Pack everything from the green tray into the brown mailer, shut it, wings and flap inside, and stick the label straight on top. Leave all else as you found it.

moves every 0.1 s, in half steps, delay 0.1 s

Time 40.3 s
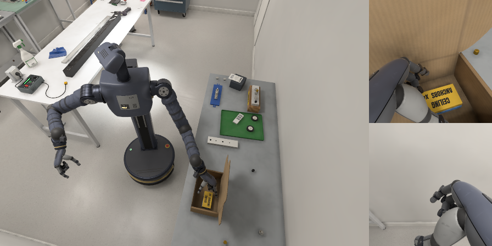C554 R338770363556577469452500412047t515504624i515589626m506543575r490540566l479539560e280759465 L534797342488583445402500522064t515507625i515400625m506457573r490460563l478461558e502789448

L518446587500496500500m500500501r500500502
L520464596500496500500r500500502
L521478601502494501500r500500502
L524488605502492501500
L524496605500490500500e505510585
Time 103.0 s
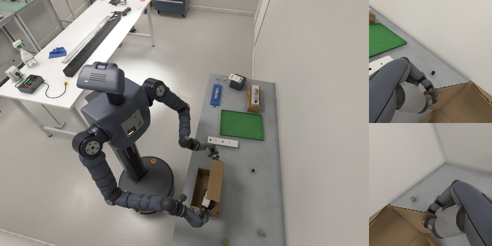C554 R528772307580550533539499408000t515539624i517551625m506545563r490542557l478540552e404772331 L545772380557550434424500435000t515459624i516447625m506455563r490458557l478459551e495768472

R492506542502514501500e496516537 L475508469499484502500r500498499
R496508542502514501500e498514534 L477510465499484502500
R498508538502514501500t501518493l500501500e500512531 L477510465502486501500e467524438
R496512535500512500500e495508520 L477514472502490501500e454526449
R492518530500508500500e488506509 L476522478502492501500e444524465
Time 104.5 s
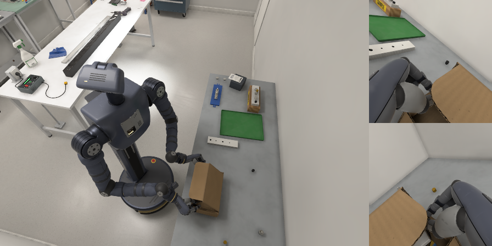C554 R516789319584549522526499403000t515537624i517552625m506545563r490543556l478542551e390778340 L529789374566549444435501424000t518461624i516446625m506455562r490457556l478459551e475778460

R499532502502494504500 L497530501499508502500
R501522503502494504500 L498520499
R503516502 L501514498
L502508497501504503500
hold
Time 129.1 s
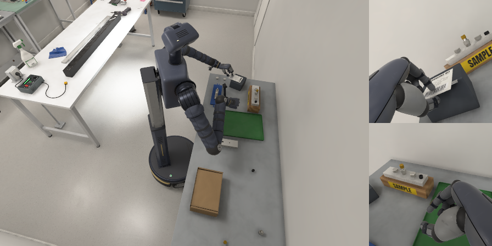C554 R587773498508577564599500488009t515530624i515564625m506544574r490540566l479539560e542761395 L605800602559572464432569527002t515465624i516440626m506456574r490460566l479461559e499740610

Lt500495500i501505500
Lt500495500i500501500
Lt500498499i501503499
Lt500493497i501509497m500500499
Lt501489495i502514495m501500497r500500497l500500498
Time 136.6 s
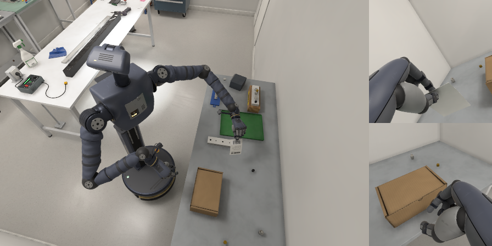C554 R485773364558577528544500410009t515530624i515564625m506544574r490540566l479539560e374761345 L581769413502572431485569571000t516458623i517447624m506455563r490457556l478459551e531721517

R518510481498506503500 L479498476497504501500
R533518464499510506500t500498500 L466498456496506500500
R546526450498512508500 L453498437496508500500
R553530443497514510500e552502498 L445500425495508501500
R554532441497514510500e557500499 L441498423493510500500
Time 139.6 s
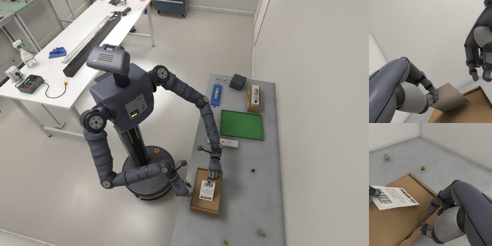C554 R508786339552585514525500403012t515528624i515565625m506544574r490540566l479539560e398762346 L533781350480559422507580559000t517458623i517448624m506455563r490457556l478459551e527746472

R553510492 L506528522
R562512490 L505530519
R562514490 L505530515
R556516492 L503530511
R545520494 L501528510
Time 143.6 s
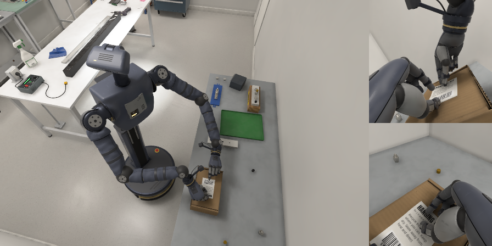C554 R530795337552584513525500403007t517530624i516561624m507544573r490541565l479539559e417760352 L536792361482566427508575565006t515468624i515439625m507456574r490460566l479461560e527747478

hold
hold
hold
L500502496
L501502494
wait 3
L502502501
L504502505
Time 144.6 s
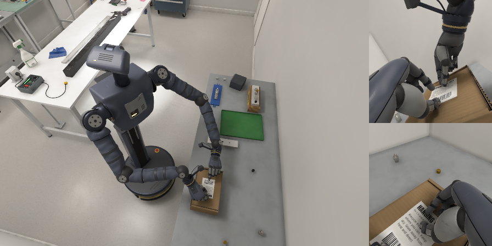C554 R530795337552584513525500403007t517530624i516561624m507544573r490541565l479539559e417760352 L536792360481566427508575565006t515469625i515439625m507456574r490460566l479461560e527747478

L505502508
L504502509
L502502508
L503500507
hold
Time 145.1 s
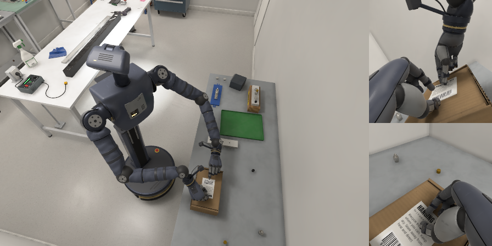C554 R530795337552584513525500403007t517530624i516561624m507544573r490541565l479539559e417760352 L536793363481566427508575565006t515469625i515439625m507456574r490460566l479461560e527747480

hold
L501502498
hold
R498512499t498499501
R498508499t498498501i499505501r500500501 L504498505
R498502499t498496501i499506501m499500501l500500501 L506492513
R500494504i499507501 L508482526
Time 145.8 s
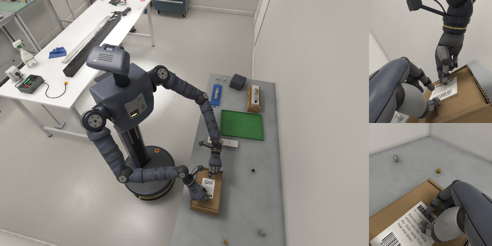C554 R530795337552584514525500403007t517530624i516561625m507544573r490541565l479539559e417759352 L537792364481566427508575565006t515469625i515439625m507456574r490460566l479461560e528746482

R502486513t498496500m500500501 L508472537503500499500
R505482526 L510462550505500499500
R508488537 L513456557508500498500
R507502539 L514456559513500498500
R506510529 L511456556513500498500
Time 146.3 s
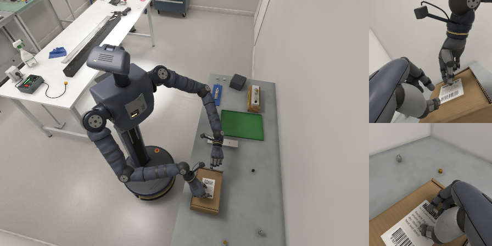C554 R531792343551585514525500403015t515526624i515568625m507544574r490541566l479539559e419760355 L540783376483570430509572569006t515469625i515439625m507456574r490460566l479461560e533735497

R504516516 L508466542510500499500
R501518505 L505476526507502500500
R499516502 L503488511
R498514499
L503502499500500500500
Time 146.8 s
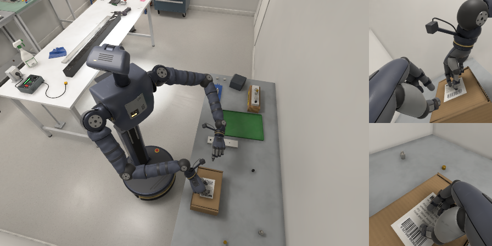C554 R532795346552584513525500403015t515526624i516568625m507544574r490541566l479539559e420761357 L542776385483574435510567574006t515469624i515439625m507456574r490460566l479461560e534727503

R500514500
Ri499501500
hold
R500512500i498501500
R500508500
R500504500
R500496504e501494494
R500488512
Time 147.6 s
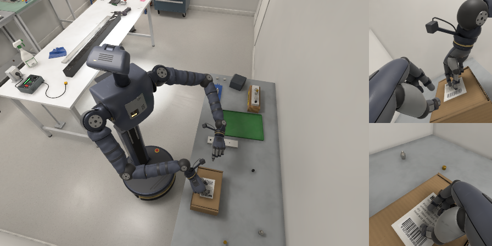C554 R532795346552585513525500403015t515526624i515568625m507544574r490541566l479539559e420761356 L542776385483574435510567574006t515469624i515439625m507456574r490460566l479461560e534727503

R504484521
R507490532i500499500
R508502530
R506512522
R503516511
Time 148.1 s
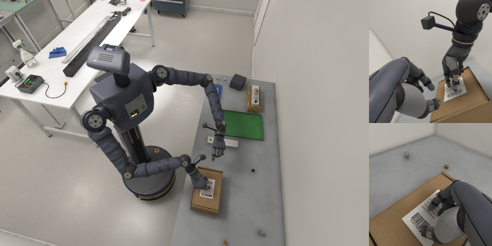C554 R533793353551585513525500403015t515526624i515568625m507544574r490541566l479539559e422761359 L542776385483574435510567574006t515469624i515439625m507456574r490460566l479461560e534727503

R500516504
R498512499
R498514499
hold
hold
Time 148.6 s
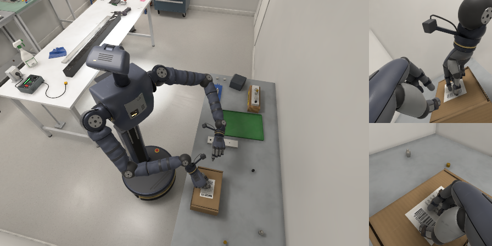C554 R534795354552584513525500403015t515526624i515568625m507544574r490541566l479539559e422762360 L542776385483574435510567574006t515468624i515439625m507456574r490460566l479461560e534727503

R498506499t500495500i500505500 L502498501t500504500i500496500
R496496500t499485500i500515500 L502494504t500512500i500487500
R485478498t500479499i501522499 L502488508t500520500i500479500
R472458497t500485500i500517500 L502484513t500519500i500481500
R451450496t500495500i500505500e466500471 L501480514
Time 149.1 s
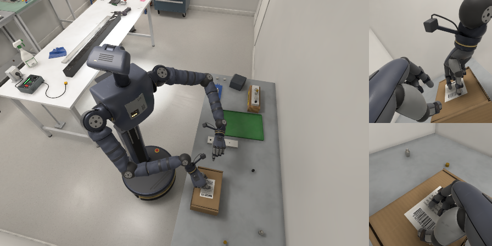C554 R532792353551585514525500403039t515510624i515584625m507544574r490541566l479539559e420762358 L542775386483574435510567574027t515482625i515423626m507456574r490460566l479461560e534726505

R433448495i499498500 L501478514
R422450493i500496500 L503480514
R418452493i500498500 L503480514
R420454494 L503480514
R426458495 L502482513
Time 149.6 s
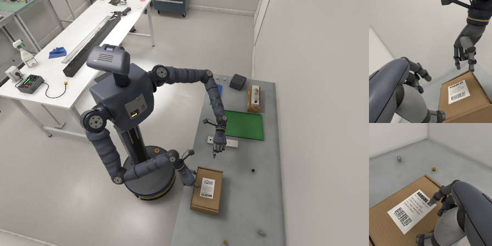C554 R512778352552585513525500403041t515509624i515585625m507544574r490541566l479539559e405763350 L543769390483574435510567574040t515491625i515416625m507456574r490460566l479461560e534721509

R442468496e460494476 L503488511
R463480496 L503492507
R483490497 L502496501
hold
L500500500
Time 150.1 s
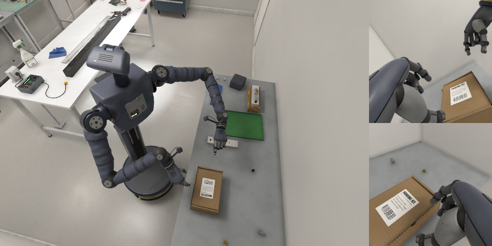C554 R501772351552585514525500403041t515509624i515584625m507544574r490541566l479539559e398763347 L544766392483574435510567574040t515491625i515416625m507456574r490460566l479461560e534720510

hold
hold
hold
L499498502
hold
hold
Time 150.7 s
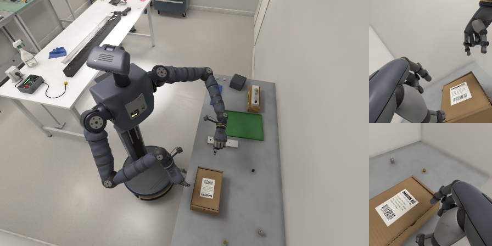C554 R501772351551585514525500403041t515509624i515584625m507544574r490541566l479539559e398763347 L544766392483574435510567574040t515491625i515416625m507456574r490460566l479461560e534720511

hold
hold
hold
hold
hold
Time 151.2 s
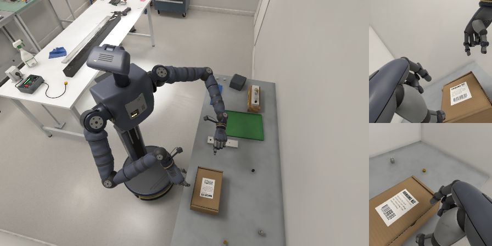C554 R501772351551585514525500403041t515509624i515584625m507544574r490541566l479539559e398763347 L544766392483574435510567574040t515491625i515416625m507456574r490460566l479461560e534720511

hold
hold
hold
hold
hold
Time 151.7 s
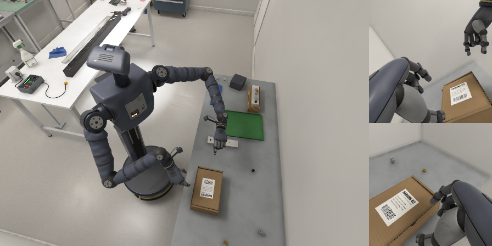C554 R501772351551585514525500403041t515509624i515584625m507544574r490541566l479539559e398763347 L544766392483574435510567574040t515491625i515416625m507456574r490460566l479461560e534720511

done
